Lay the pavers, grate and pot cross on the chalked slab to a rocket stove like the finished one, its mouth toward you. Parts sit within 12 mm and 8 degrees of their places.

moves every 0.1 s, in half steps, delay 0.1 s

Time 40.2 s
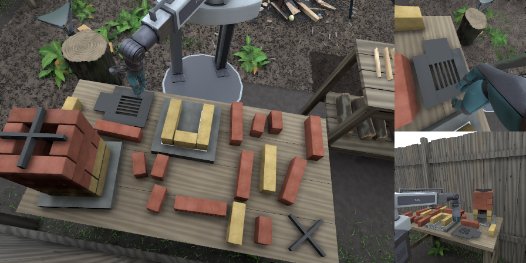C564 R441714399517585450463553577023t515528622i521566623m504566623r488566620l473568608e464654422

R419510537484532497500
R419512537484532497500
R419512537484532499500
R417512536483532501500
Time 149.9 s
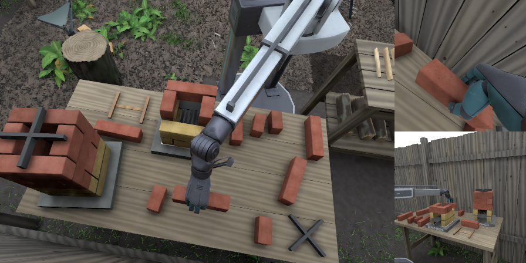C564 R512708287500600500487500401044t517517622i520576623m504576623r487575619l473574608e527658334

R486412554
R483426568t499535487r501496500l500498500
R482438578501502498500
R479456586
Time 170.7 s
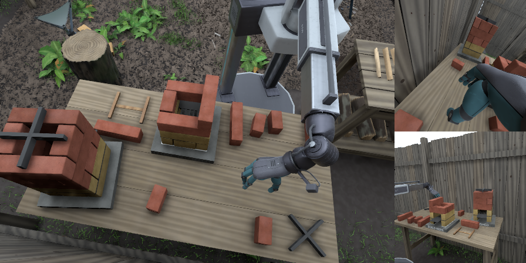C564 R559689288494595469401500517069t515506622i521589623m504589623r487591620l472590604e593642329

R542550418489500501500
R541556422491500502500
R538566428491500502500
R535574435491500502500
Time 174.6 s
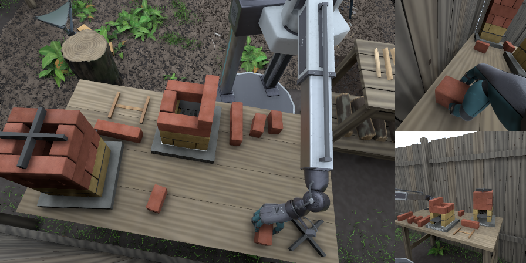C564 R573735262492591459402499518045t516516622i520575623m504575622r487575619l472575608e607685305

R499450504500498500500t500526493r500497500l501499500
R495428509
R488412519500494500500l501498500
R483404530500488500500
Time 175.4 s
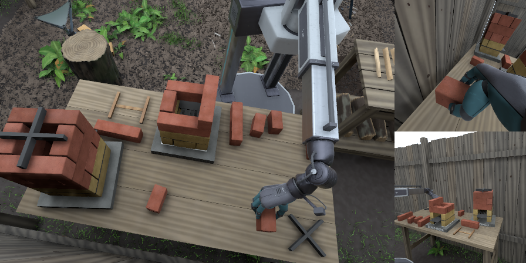C564 R567703273498591458400500503045t516516622i520575623m504575622r487575620l472574608e600659319

R460426566500478500500
R458430567498476499500
R457434569498476499500
R456436573500474500500
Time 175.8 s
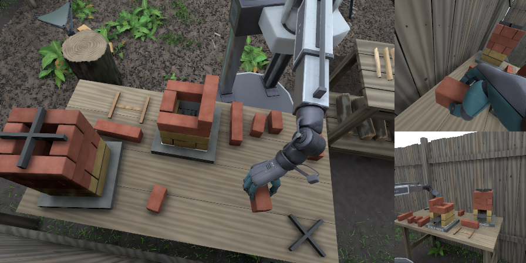C564 R558688287506591458401500486045t515516622i520575623m503575622r488575619l472574607e590645337

R454440574500474500500
R454442574500474500500
R453442576500472500500i501487499m501492499r500497500
R453444576500472500500
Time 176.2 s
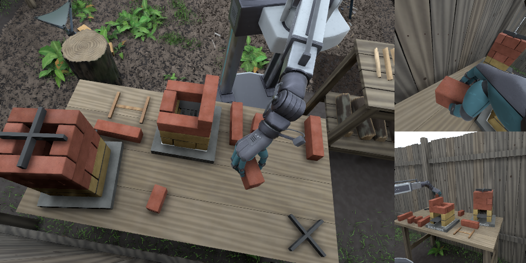C564 R548675304514590460406500466045t515516622i520575623m503575622r488575619l472574607e577634357

R453444576500472500500
R453446576502472501500
R454446574502474501500
R453446576500472500500
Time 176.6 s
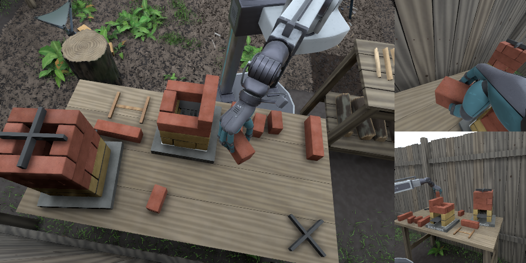C564 R538663321522591464415500447045t515515622i521575623m504575623r488575620l472574607e564625375

R454448574500472500500
R453448576500472500500
R453450576502472499500
R451452577502470499500
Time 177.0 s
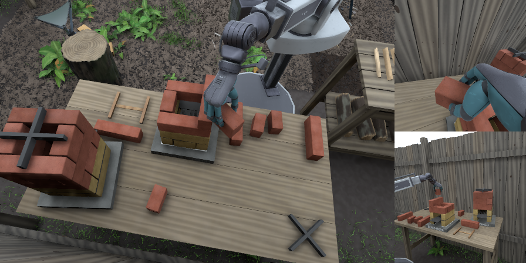C564 R527652339529590469428499430045t515515622i521575623m504575623r488575620l472574607e549616391

R451458577500470500500
R450460581500470500500
R450466581502470499500
R448474581502470499500
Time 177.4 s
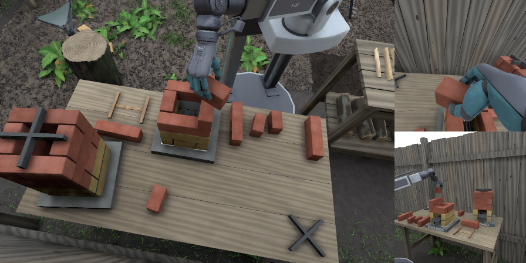C564 R516643357535591476446499416045t515515622i521575623m504575623r488575620l472574607e533608406

R447486583502468499500
R449498583502468499500
R450520579502470499500
R454542572502474499500
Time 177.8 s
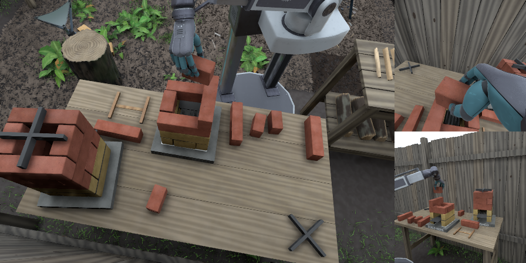C564 R505642376540591486467499405045t515515622i521575623m504575623r488575620l472574607e515605419

R465564557502478501500
R476578541502484501500
R485582525502490501500
R492574512502494501500
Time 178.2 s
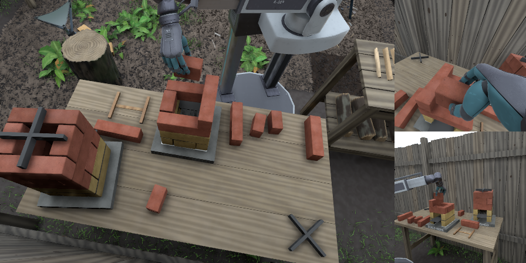C564 R498657388542591492482499402045t515515622i521575623m504575623r488575620l472574607e503616428

R496556505
R499536502
R502516501
hold
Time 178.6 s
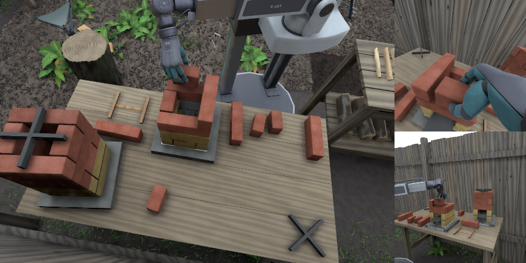C564 R497669390542591493484500401045t515515622i521575623m504575623r488575620l472574607e501628429

hold
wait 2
R503494497
R505494497
hold
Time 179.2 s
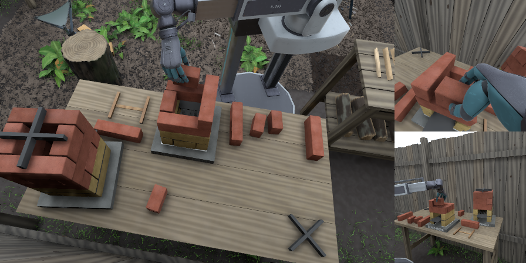C564 R497669390542591493483500401045t515515622i521575623m504575623r488575620l472574607e501628429

hold
hold
R510504495496500499500t501527493l499498500
R519516493492500498500
R521518493492500498500
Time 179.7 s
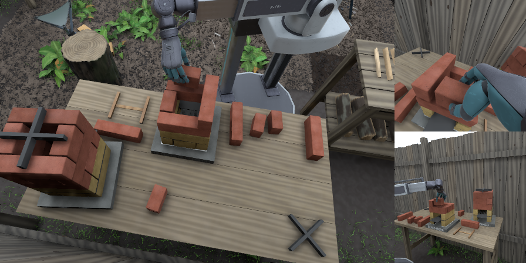C564 R498670389542590492483499401045t515515622i521575623m504575623r488575620l472574607e502629429

R519516493492500498500
R514512494494500500500
R507504496
R502500499
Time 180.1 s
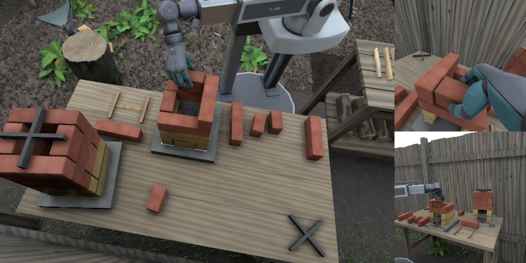C564 R501674388543589487483493402045t515515622i521575623m504575623r488575620l472574607e505635430

hold
hold
hold
Rt497494500i500507500m500509501r500511500l500509499
Ri499511500m500511501r501511500
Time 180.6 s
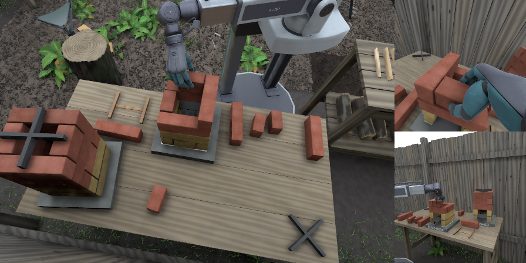C564 R502675388543589487483493402045t515515622i521575623m504575623r488575620l472574607e506635430

Rt498494500m501511501r502511500l501509498
R502502499t499493499i499511499m500510500r500511499l502505498
Rt498493499i500509498m500508499l501505498
Rt498492500i501508499m500507499r499507500l500505498
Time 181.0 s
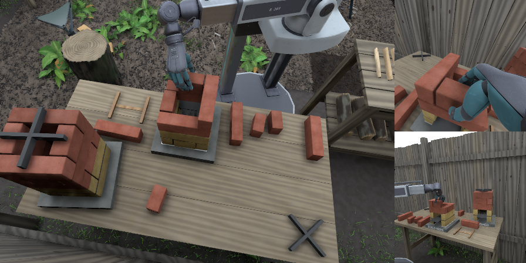C564 R502674388543589487483493402064t512509622i520587623m504587624r489588620l473585606e506635430

Rm500505499l499505498
Rt499497500l499506498
Rl499505498
hold
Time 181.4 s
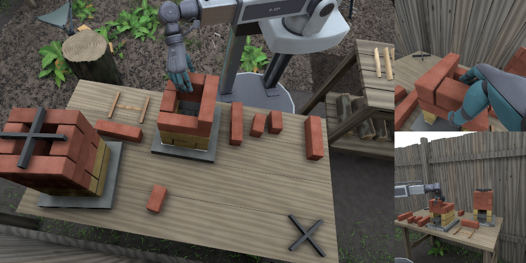C564 R502675388543589487483493402079t510501622i521594622m504595623r488595620l472591604e506635430

hold
R502488499t505503501i500497501m500497500r500498500l500497501
R502476499t505504500i500495501m500496500r500496500
R502462499m500496500
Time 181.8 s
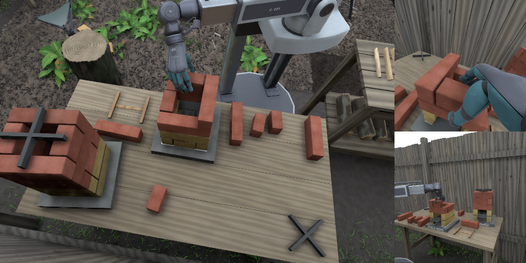C564 R502674388543589487483493402078t511501622i521594622m504595623r488595620l472593603e506634430

R501452498t502502500i500498500m500499500r500497500
R501458498t501511500i500494501m500497500
R501468498t500501500i500499500m500498500l500502499
R502484499i500501500l500499500
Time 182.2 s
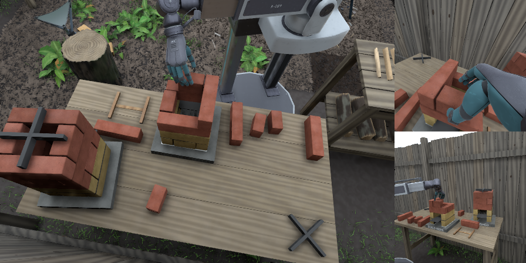C564 R502665388543589487483493402068t515507622i521589623m504591623r488591620l472591603e506627430

Rt500495500l500499501
Rl500499501
hold
hold
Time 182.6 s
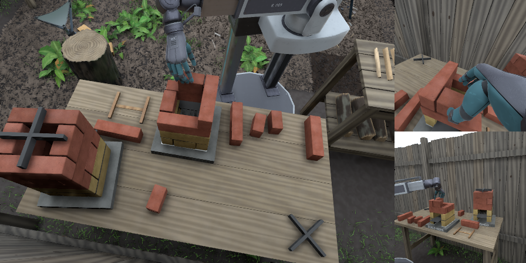C564 R502663388543589487484493402069t515506622i521589623m504590623r488591620l472591604e506625430

hold
R501500498
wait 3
B500499500
B498496500
B496492500
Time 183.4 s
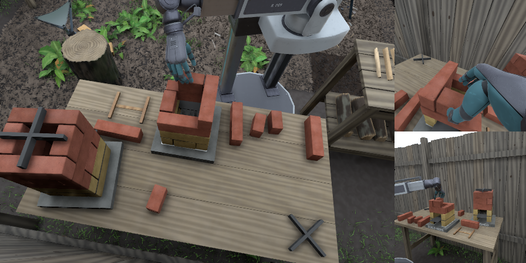C564 R502663388543589487484493402069t515506622i521589623m504590623r488591620l472591604e505625430

B494487500
B492483500
B490479500
B489474500
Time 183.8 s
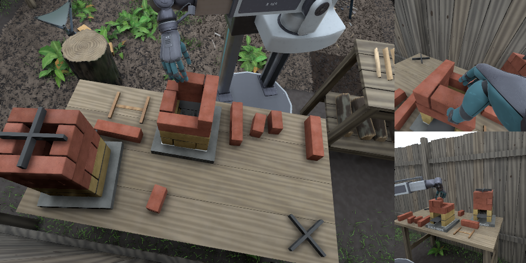C564 R496663390543589487483493402069t515506622i521589623m504590623r488591620l472591604e500625431

B487470500
B485467500
B483464500
B482461500
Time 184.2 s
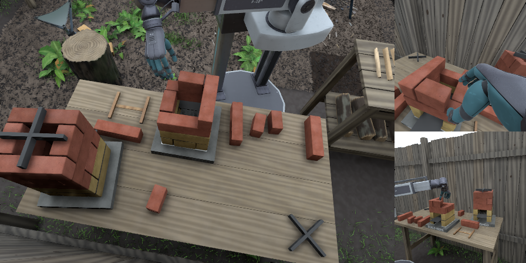C564 R482663393543589487484493402069t515506622i521589623m504590623r488591620l472591604e486625435

B481459500
B480456500
B478453500
B478452500
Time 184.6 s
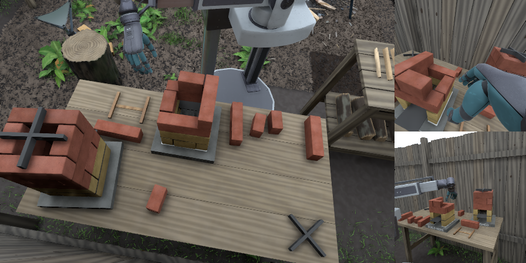C564 R463663398543589487484493402069t515506622i521589623m504590623r488591620l472591604e466625439

B477450500
B477448500
B477448500
B476449499
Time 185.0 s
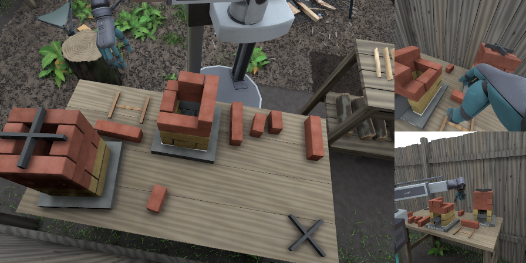C564 R439663403543589487483493402069t515506622i521589623m504590623r488591620l472591604e442625445

B476449499
B477449500
B477450500
B477451500
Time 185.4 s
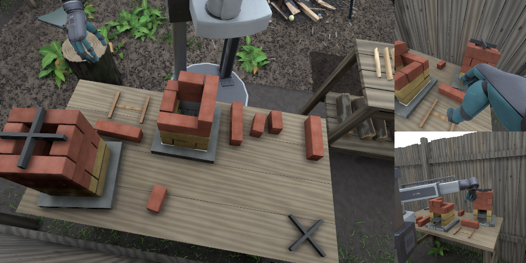C564 R414663410543589486483493402069t515506622i521589623m504590623r488591620l472591604e418625451

B479453500
B480455500
B480457500
B481459500
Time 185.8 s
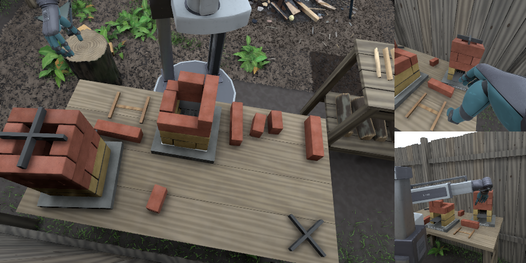C564 R391663415543589487483493402069t515506622i521589623m504590623r488591620l472591604e395625457

B483462500
B484465500
B486469500
B488473500
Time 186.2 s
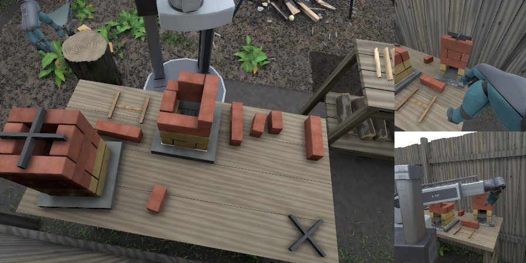C564 R373663419543589487483493402069t515506622i521589623m504590623r488591620l472591604e377625461

B489477500
B491481500
B493485500
B495489500
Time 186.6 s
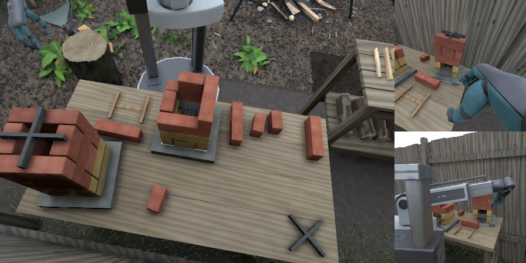C564 R362663422543589486483493402069t515506622i521589623m504590623r488591620l472591604e366625464

B497494500
hold
hold
hold
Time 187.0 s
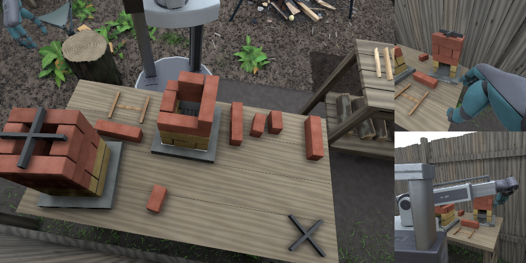C564 R358663423543589487483493402069t515506622i521589623m504590623r488591620l472591604e363625465

hold
R513502491499498502500
R527506485501494504500
R544510477502490507500
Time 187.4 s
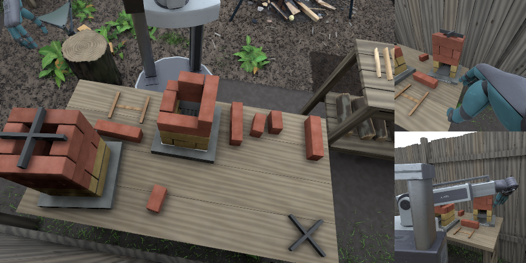C564 R360663422542590487484493402069t515506622i521589623m504590623r488591620l472591604e363626464

R559512469502486509500
R574516459501482511500
R587520450501480513500
R592520447501478513500
